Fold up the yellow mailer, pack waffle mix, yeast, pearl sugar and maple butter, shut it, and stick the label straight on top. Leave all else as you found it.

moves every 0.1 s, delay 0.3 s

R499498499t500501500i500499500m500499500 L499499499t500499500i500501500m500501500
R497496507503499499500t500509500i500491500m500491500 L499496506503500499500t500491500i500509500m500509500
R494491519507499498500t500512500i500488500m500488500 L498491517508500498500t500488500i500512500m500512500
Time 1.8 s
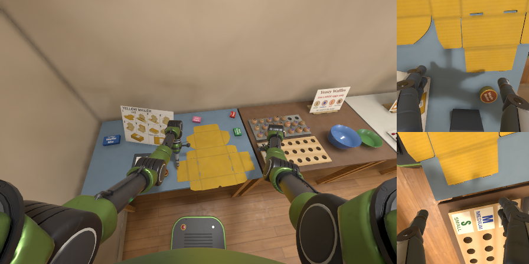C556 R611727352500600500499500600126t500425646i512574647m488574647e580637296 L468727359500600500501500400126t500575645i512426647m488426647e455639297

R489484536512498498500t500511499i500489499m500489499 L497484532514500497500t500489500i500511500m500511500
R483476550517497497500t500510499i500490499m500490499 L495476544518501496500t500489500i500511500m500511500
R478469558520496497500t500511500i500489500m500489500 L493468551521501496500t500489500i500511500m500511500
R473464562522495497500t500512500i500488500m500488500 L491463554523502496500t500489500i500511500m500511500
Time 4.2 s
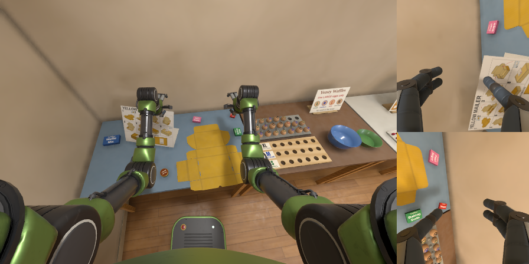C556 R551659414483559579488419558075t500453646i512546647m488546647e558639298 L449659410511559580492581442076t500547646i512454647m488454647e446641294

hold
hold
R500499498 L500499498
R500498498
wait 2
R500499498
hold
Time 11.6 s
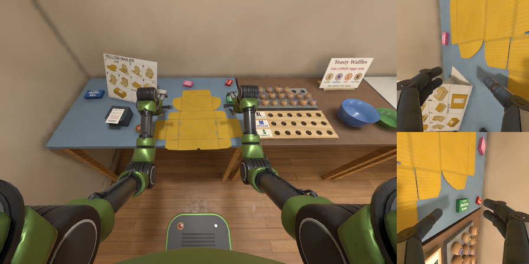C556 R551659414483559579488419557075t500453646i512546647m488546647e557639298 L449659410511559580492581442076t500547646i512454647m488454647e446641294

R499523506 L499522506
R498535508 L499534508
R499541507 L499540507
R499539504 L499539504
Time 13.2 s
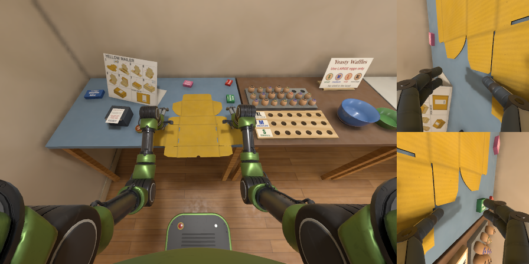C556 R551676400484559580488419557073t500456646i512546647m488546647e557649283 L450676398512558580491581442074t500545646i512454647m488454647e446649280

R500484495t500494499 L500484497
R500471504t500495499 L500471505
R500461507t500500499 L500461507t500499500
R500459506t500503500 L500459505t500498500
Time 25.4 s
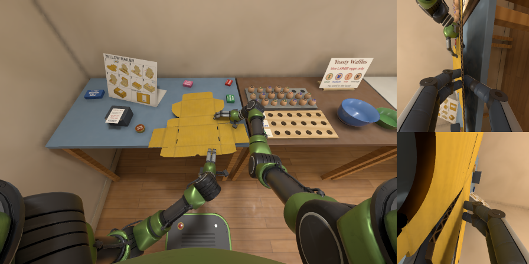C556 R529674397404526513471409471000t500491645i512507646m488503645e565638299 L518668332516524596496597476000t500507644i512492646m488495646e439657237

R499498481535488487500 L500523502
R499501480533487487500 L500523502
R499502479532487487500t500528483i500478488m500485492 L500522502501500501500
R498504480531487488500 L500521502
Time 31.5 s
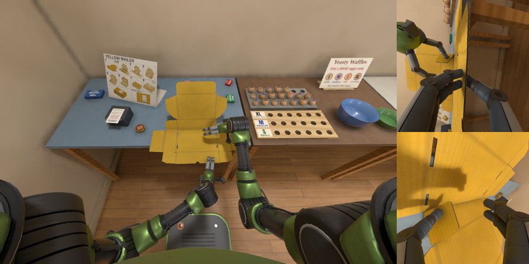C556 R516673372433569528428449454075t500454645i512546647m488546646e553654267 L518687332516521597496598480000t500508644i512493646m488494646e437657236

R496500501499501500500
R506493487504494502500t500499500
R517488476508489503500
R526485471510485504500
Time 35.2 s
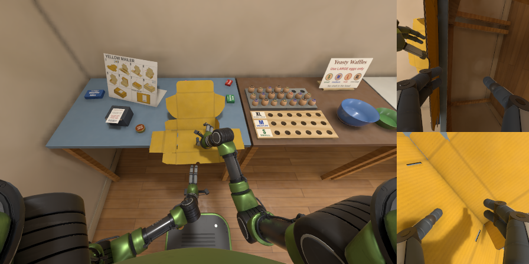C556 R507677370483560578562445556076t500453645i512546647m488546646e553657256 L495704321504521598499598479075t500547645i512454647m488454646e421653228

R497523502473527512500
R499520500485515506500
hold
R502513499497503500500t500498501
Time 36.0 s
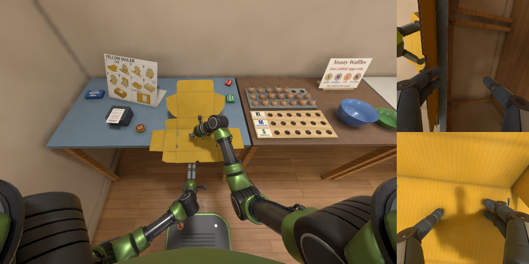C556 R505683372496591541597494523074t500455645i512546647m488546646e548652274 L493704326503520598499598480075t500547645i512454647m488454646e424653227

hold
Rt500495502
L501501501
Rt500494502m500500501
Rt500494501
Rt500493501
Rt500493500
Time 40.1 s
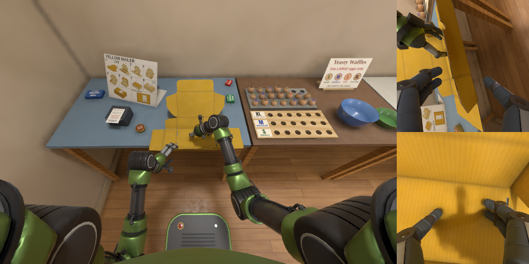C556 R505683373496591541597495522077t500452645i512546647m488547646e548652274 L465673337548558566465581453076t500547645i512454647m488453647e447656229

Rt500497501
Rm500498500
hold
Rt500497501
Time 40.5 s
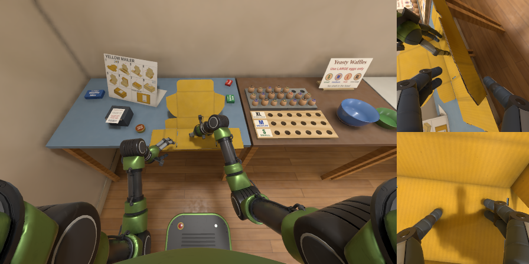C556 R505683372495591541597495522077t500453645i512546647m488547646e548652273 L461674343554560559459580456076t500547645i512454647m488453647e447657238

Rm500498501 L500497509501504501500
L500491523502511504500
L504487532503516506500
L509486533503519507500
L516489529504520507500
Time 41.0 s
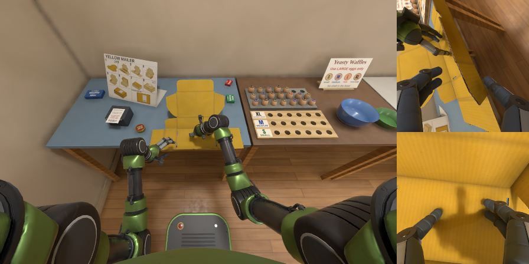C556 R505683373495591541597495522076t500453646i512546647m488546647e548652274 L461674344555560558458580457076t500547645i512454647m488453647e447657239

Rm500498500 L522493525504520506500
L527496520505521506500
L531499515505521506500
L534502508505524506500
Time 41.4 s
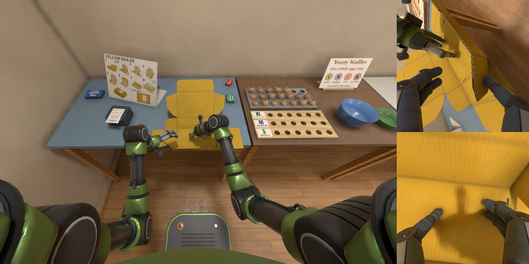C556 R505683372496591541597495522076t500453646i512546647m488546647e548652273 L465670354562563547444577471077t500548645i512454647m488453647e446657255

Rt500498501 L535505501505526506500
L535507493506529506500
L533510486506530505500t500498501
L529511480506530504500
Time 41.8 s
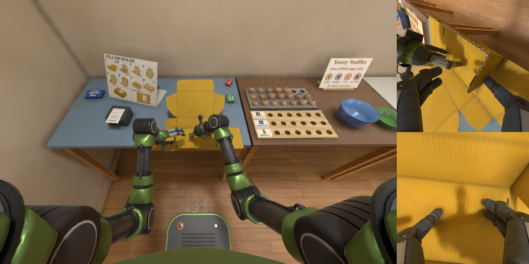C556 R505683372496591541597495522076t500453646i512546647m488546647e548652273 L476670357568565534434574491077t500548645i512454647m488453647e447656262

L525512475505527504500
Rt500498500 L518511477504521503500t500499500
L511507484
Rm500498499 L502502496501502500500
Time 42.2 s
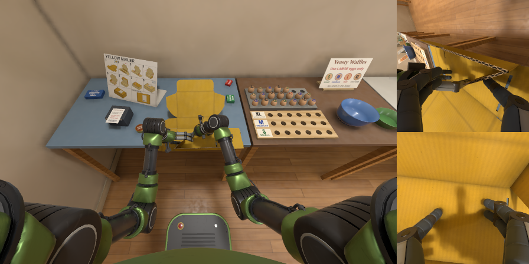C556 R505683372495591541597495522076t500453646i512546647m488546647e548652273 L485673352572567515431570517076t500546646i512454647m488453647e449656261

L494496508499493498500t500500499
L484492516497483497500
Rm500499500 L475489521495475496500t500501500
L466488521494469495500t500501500
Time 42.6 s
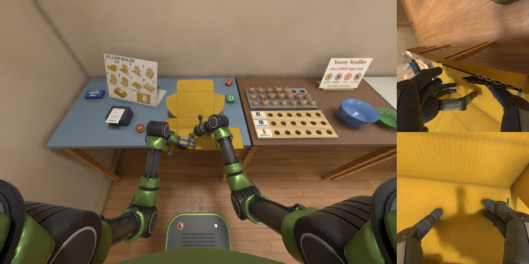C556 R505683372496591541597495522076t500453645i512546647m488545646e548652273 L488675348572568510432569525075t500546646i512454647m488453647e449656259

Rm500500501 L461488519494467495500t500501500
L457491517499479496500
L455494516509499500500
Rt500498501 L454496517518518504500
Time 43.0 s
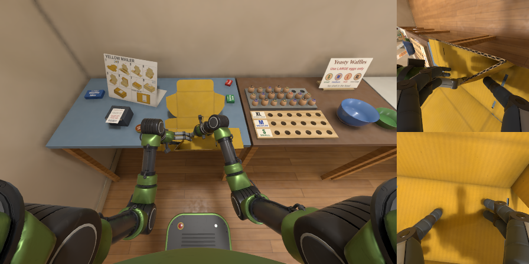C556 R505683372495591541597495522076t500453645i512546647m488545646e548652273 L480672355571566526431573503076t500547645i512454647m488453647e448656261

Rm500501501 L454498518523529507500
L455501521526533507500
Rt500498501 L458505525528533507500
L463513532530532504500
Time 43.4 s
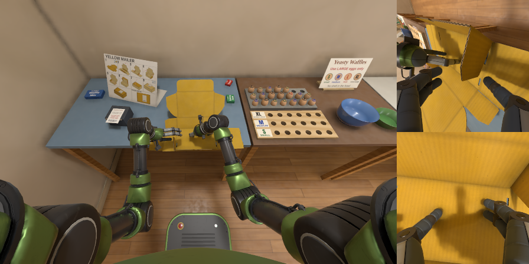C556 R505683372496591541597495522075t500453645i512546647m488545646e548652273 L466669360571563532432573509076t500547645i512454647m488453647e446656261

Rm500501500 L469521539532531502500
L479528545532528499500
Rm500502500 L492531548530525498500
L509526539523518498500
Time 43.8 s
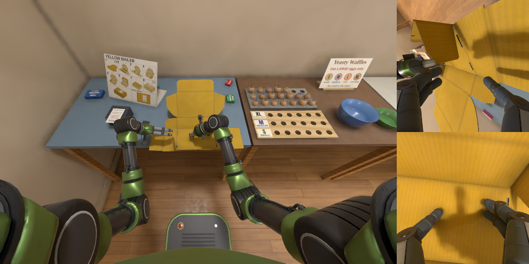C556 R505683372496591541597495522075t500453646i512546647m488545647e548652273 L453672370579557522442557558076t500547645i512454647m488453647e440654267

L525515524515511499500
Rt500497501 L529506510
L522501502
hold
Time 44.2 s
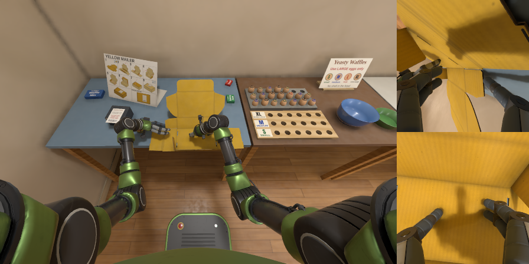C556 R505683372496591541597495522075t500454646i512546647m488546647e549652273 L452680382584550518459540582076t500547645i512454647m488453647e437651274

hold
hold
Rm500502500 L501500500
Rt500496500
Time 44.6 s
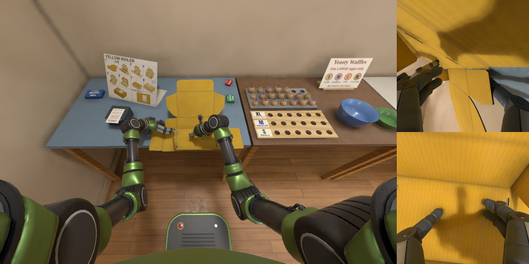C556 R505683372495591541597495522075t500453646i512546647m488546647e548652273 L458680383585550518461536585076t500547645i512454647m488453647e438651275

hold
L501498498499499500500
L502490489496495502500
L505482481493491503500
L511477476490489505500
L517477477489487505500
L523480479489486505500
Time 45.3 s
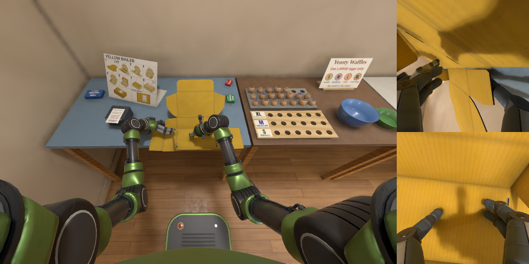C556 R505683372496591541597495522076t500453645i512546647m488546647e548652273 L459679381584551519459538583076t500547645i512454647m488453647e440653272

L528484482489486504500
L533488486489486504500
Rm500503500 L536493491489486504500t500498501
L538497497489485504500
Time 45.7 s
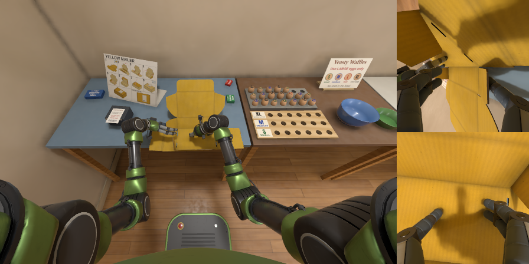C556 R505683372496591541597495522076t500453645i512546647m488546647e548652273 L464673375578558524446544571078t500549645i512454647m488453647e443655266

Rt500496501 L539501502489485504500t500497500
L538506508489485503500t500497500
L536509514489485503500
Rm500501500 L532513520489485503500
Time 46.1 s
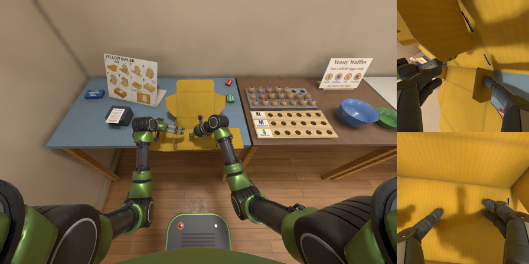C556 R505683372496591541597495522076t500453645i512546647m488547646e548652273 L475671372571564529433549556077t500548646i512454647m488453647e447655266

L526514522490486503500
Rm500500501 L517511517493490502500
Rm500500501 L508505507497495501500
Rt500497501m500499500 L497496493502503500500
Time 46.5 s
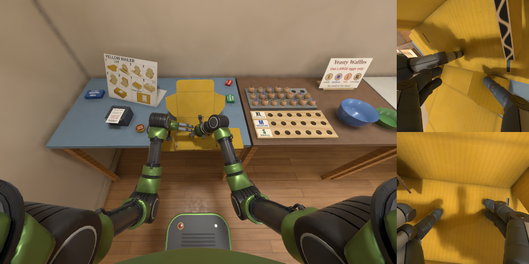C556 R505683372495591541597495522077t500453646i512546647m488547646e548652273 L485674377564570532424552538075t500546646i512454647m488453647e451653273

L488488482506509498500
L478483475509514497500t500501500
L473482475510515497500t500501499
L478487482508511498500
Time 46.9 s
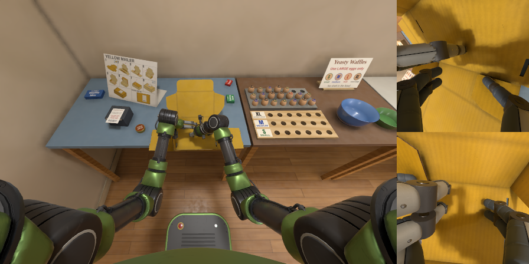C556 R505683372495591541597495522077t500452646i512546647m488547647e548652273 L487675378562572532422552533075t500545646i512454647m488453647e452652273

Lt500501500
Rm500499500 L495498495502503499500
Rt500497500
hold
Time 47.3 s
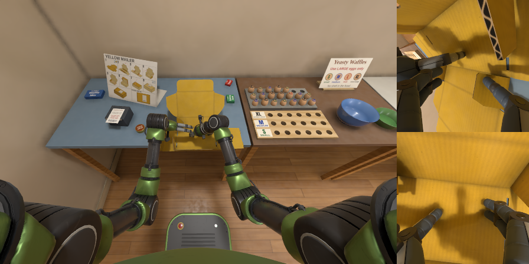C556 R505683372495591541597495522077t500453646i512546647m488547647e548652273 L481670372568567530429551548075t500546645i512455647m488453647e449655266

Rm500498500
R502508497
R508494498
R514476497503497495500t500498501
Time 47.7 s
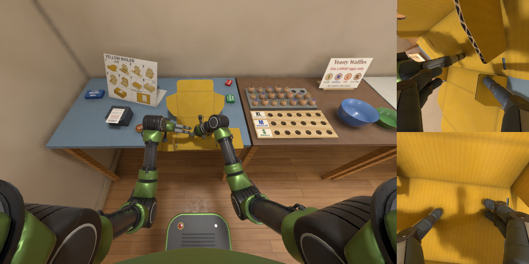C556 R505683372495591541597495522077t500452645i512546647m488547646e548652273 L480669371569566530430551550076t500547646i512454647m488453647e448655265

R517452496514489492500
R517434493527479489500t500502500m500501500
R519433484537468484500
R523442474542460478500t500502499 L502498496
R528459462542454472500 L506493489
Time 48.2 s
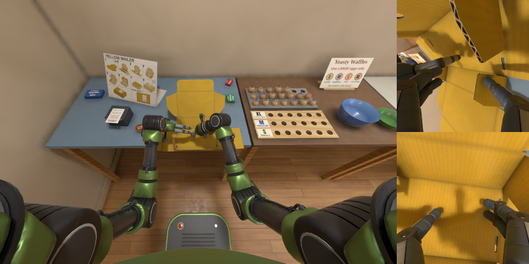C556 R509675371497588547596489527078t500450646i512546647m488545646e549653270 L480669370569566530430551550076t500547646i512454647m488453647e448655264

R533475453539451467500t500501500 L511491484500498502500
R536487446534449464500 L517501493498488509500
R539494441530447462500 L521514505496476518500
R541499438525446460500 L521522517493465526500
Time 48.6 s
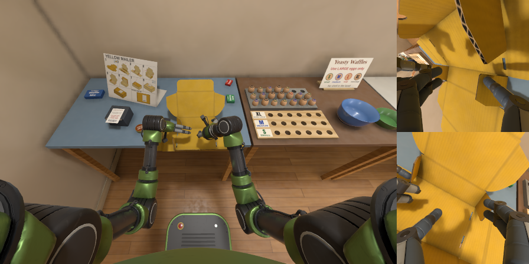C556 R516657364488562577571451551076t500453645i512546647m488546646e555657254 L481668369569566530430551550076t500547646i512454647m488453647e449655263

R543508441519445460500 L519525522493459531500
R541528461510445464500 L516528522493457533500
R536546485501450469500 L512531518494460531500
R526553509496463479500 L508531511496471523500
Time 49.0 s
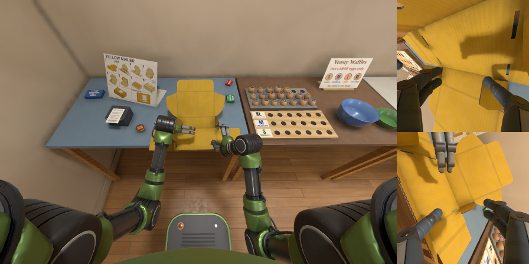C556 R528655347463545581512416552076t500453646i512546647m488546646e558657235 L486673371546579540412538527076t500547646i512454647m488454647e455653269

R515548521495478488500 L503528506
R507531518 L500519501
R502516510 L499515499
L498514498499499499500
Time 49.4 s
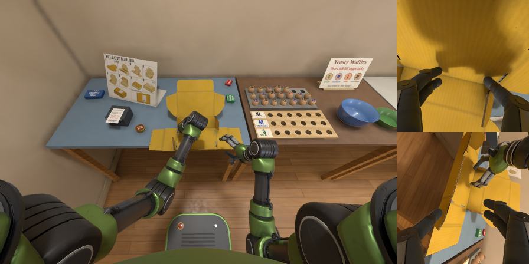C556 R538668342443557559461418542076t500453646i512546647m488546646e556657239 L489683377503590544401509487076t500547645i512454647m488454647e466647279

R499502503500500499500
hold
hold
R496495511501495498500
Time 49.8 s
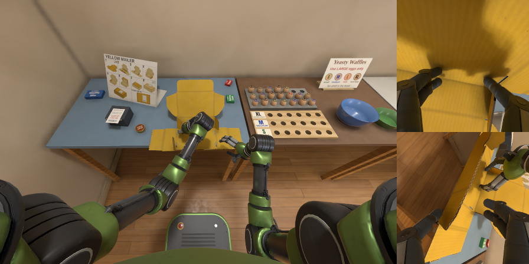C556 R539674346441560554456420541076t500453646i512546647m488546646e557658243 L489684378497589545401505484077t500547645i512454646m488454647e467647281

R492489521502489496500 Li500500502
R487487527503484494500 Lt500499501
R483487528504482493500
R478491524504480493500
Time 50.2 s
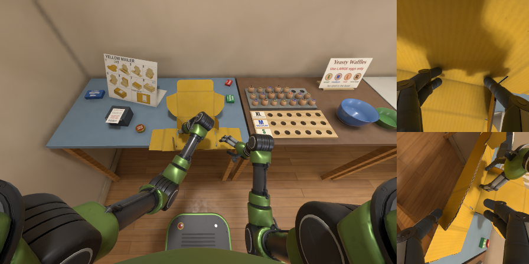C556 R538673348441560553454420539076t500453646i512546647m488546646e557658247 L489684378497589545401505484077t500547645i512454646m488454647e467647281

R473494521505480494500 Lt500499501
R469497516505479494500
R466500511505478494500 Li500499502
R465503504505475494500t500501500
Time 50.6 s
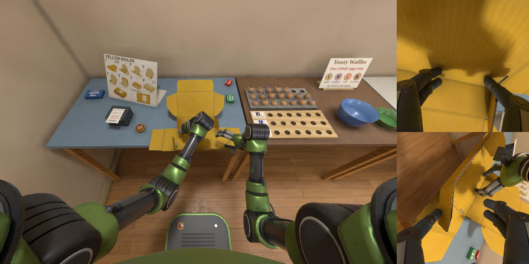C556 R533670355436563544442423526077t500452646i512546647m488546646e557656259 L489683378497589545401505484077t500548645i512454646m488454647e467647281

R465506497506472495500
R466508489506470495500
R468510483506470496500t500501500 Li500499501
R472512477506472496500 Lt500499501
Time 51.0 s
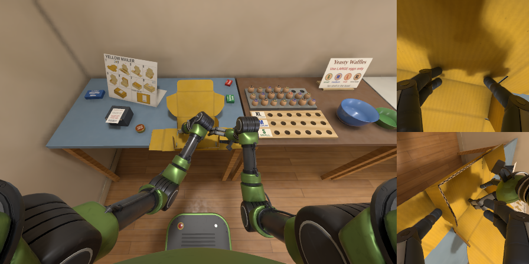C556 R523670358431565530433426506076t500452646i512546647m488546646e555655265 L489683378498589545401506484077t500547645i512454647m488454647e467647281

R478513475505475497500
R485510480504482498500t500501500
R493505490502491499500t500501500 Lt500499501
R501500502499502501500
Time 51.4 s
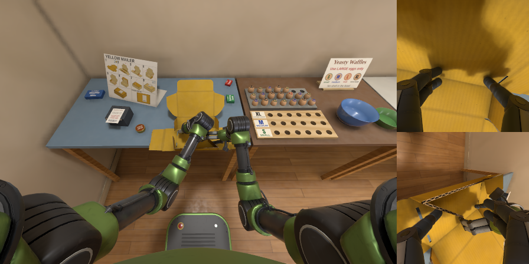C556 R514672353427567514431429483076t500453645i512546647m488546646e554655264 L489683378498589545401506484077t500547646i512454647m488454647e467647281

R509495512497511502500
R518491520496520503500
R527488523494527504500
R534488523494532505500
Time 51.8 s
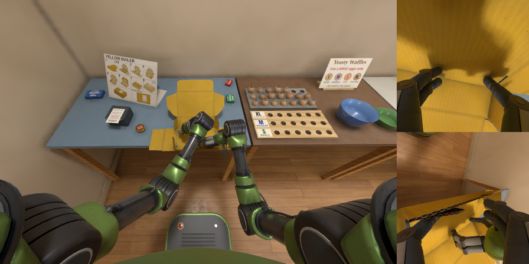C556 R511674349427568506433431471076t500453645i512546647m488546646e554656262 L489683378497589545401505484076t500547646i512454647m488454647e467647281

R537489519494533505500
R528493513495525503500t500499500
R517496507 Lt500499500
hold
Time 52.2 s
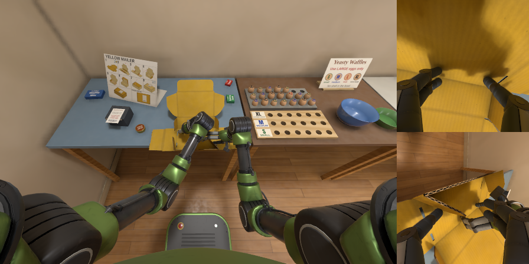C556 R520671356428565523432427496075t500454645i512546647m488546646e555655264 L489683378497589545401505484076t500547646i512454647m488454647e467647281

hold
R500500501500501500500
hold
hold
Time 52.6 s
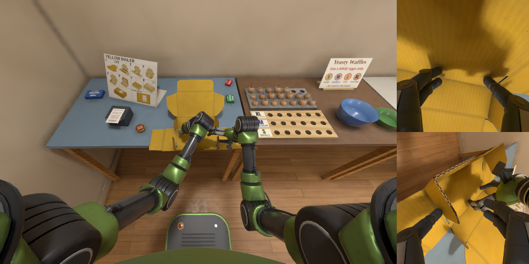C556 R525669359431565533434426510076t500453645i512546647m488546646e556655264 L489683378498589545401506484077t500547645i512454647m488454647e467647281

R523504488503507509500t500504500i500496500m500496500
R546507477505515518500t500512500i500488500m500488500
R566510466508523527500t500512500i500488500m500488500 Li500499501
R572511463510527533500t500503500i500498500m500497500
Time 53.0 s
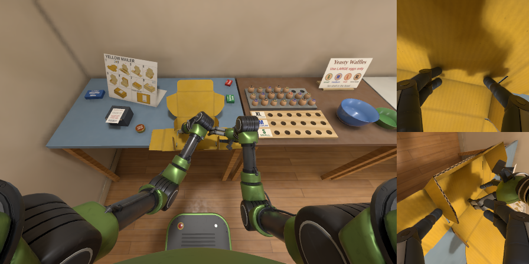C556 R526669359432565534434425510076t500453645i512546647m488546646e556655264 L489683378498589545401506484077t500547645i512454647m488454647e467647281

R570518463510528533500t500513498i500490499m500490499
R563527467510526531500t500503500i500498500m500498500
R544537478507519522500t500514497i500488498m500489498
R525542490504512512500t500498500i500500501m500500501 Li500499500
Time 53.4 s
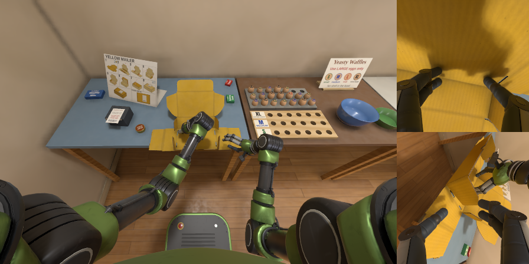C556 R545672350426541554461409516056t500463646i512536647m488536647e557658246 L489683378498589545401506484077t500547645i512454647m488454647e467647281

R509533504t500496501i500501501m500501501
R500520515i500504501 Lt500499501
R497507524500501500500 Li500499501
R497500527
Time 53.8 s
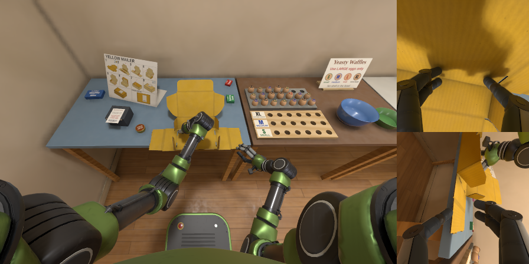C556 R559682343432519570486402514041t500471644i512529646m488530646e550657233 L489683378497589545401505484076t500547645i512454646m488454647e467647281

R498498524
R498499518
hold
R499500505 Li500499502
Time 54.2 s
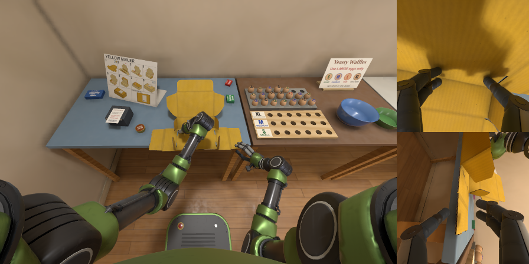C556 R558685351433519571487402514048t500467646i512532647m488531647e553657237 L489683378497589545402505483077t500547645i512454646m488454647e467647281

hold
hold
hold
hold
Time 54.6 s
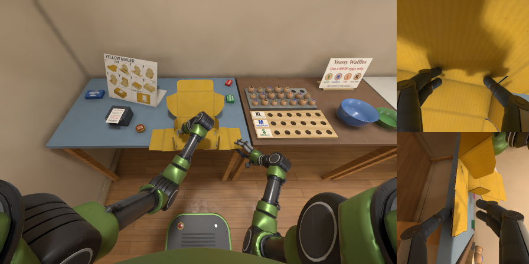C556 R558685353433519571487402514048t500467646i512532647m488531647e554657239 L489683378497589545402505484077t500547646i512454646m488454647e467647281

R499501502 Li500499501
hold
R499501502
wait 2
R499492501
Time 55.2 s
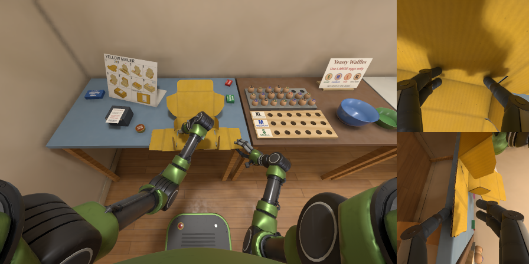C556 R558685354433519571487402514048t500467646i512532647m488531647e555657239 L489683378497589545402505484077t500547646i512454647m488454647e467647281

R500483501498501502500
R502474504488507514500
R504470507477515528500
R505470511469522542500
R504472513466525550500t500501500
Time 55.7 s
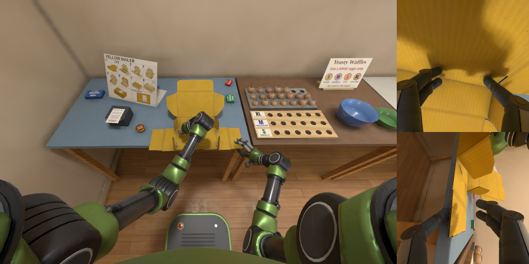C556 R558682354433519572488402515048t500467646i512532647m488531647e555658240 L489683378497589545402505484077t500547646i512454647m488454647e467647281

R501476514465523554500
R496479515465520556500
R490483515464515556500
R485486515463511556500t500502500
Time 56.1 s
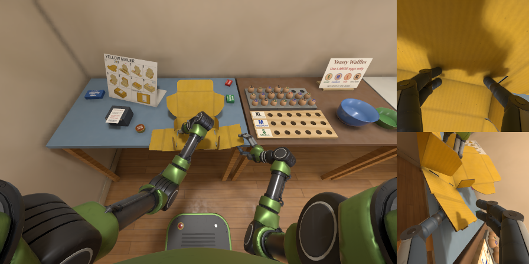C556 R560674356441516579528412539049t500465646i512532647m488532647e557658244 L489683378497589545402505484077t500547646i512454647m488454647e467647281

R479489514460508554500
R474492513456506551500
R469494511451506546500
R464495508446507541500
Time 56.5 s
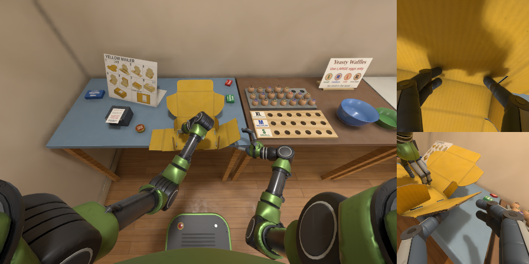C556 R557667362448515584580472554048t500467646i512532647m488532647e559657249 L489683378497589545402505484077t500547646i512454647m488454647e467647281

R461496505441510535500
R463496503444511528500t500499500
R482498500473505513500
R504500499509497498500
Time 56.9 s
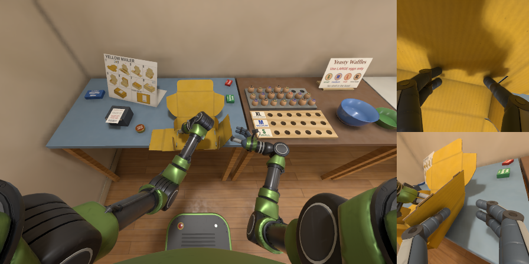C556 R549666365444529578582533547047t500468646i512532647m488532647e560657251 L489683378497589545402505484077t500547646i512454647m488454647e467647281

R522503498537492485500
R530504497549491475500t500498500
R532504494551492468500
R530504492548493463500
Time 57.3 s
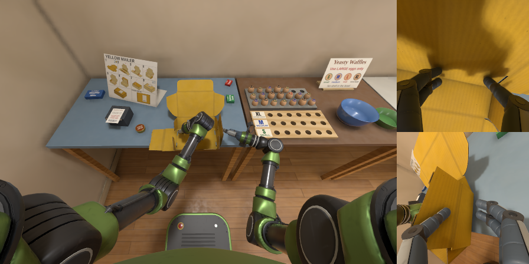C556 R543665365441543569576559528047t500468646i512532647m488532647e560657251 L489683378497589545402505484077t500547646i512454647m488454647e467647281

R526506489544493458500t500498500
R521506489539494457500
R514505491527496467500
R507503495515497480500
